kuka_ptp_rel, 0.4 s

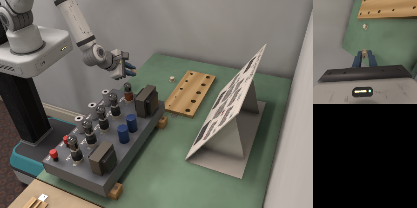R joints 14 43 109 73 51 -92, 615 28 112, 27 70 -66, 40 -71 -58, 19. Torso joints 534. Base. Camera 1201 -896 795, -36 69 -62, 90 42 -6

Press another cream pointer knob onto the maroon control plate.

PTP_REL {A1 9.72, A2 0.54, A3 10.00, A4 15.89, A5 6.49, A6 9.57}
GRIP(0.2)
